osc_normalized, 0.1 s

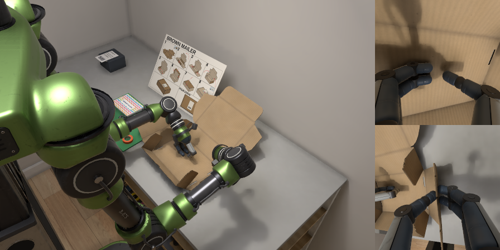R 547 -88 917, 23 25 -94, 7 -97 -24, 0, tips 0 -8 145, 12 8 146, -12 8 146. L 525 118 808, 7 -27 -96, 7 -96 28, 16, tips 0 17 129, 12 -16 131, -12 -16 131. Base. Camera 28 -652 1839, 40 62 -68, 84 -54 0

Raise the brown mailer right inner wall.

[0.000, 0.000, 0.000, 0.000, 0.000, 0.000, 0.94, 0.000, -0.013, 0.001, 0.000, 0.010, 0.001, 0.000, 0.010, 0.001, 0.000, 0.000, 0.000, 0.000, 0.000, 0.000, 0.66, 0.000, 0.000, 0.000, 0.000, 0.000, 0.000, 0.000, 0.000, 0.000, 0.000, 0.000, 0.000]
